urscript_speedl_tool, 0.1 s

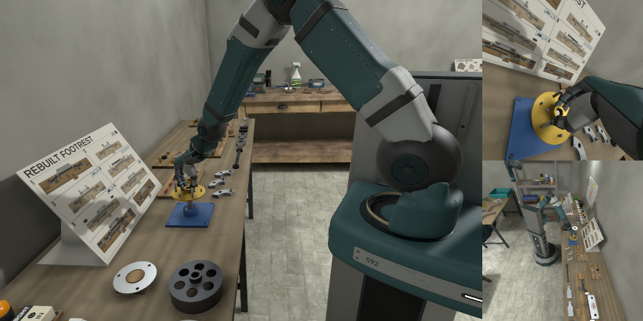R -181 403 760, -1 100 1, -76 -1 65, 18, tips 14 29 124, 23 62 125, 6 62 125. Base. Camera 508, -2 39 92, 100 4 0

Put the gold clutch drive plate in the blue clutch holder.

speedl(in_tool([-0.001, 0.001, 0.100, 0.00, 0.00, 0.00]), a=5)
rq_move(245)
set_thumb([0.000, 0.000, 0.000])
set_index([0.000, 0.000, 0.000])
set_middle([0.000, 0.000, 0.000])
set_base([0.000, 0.000, 0.00])
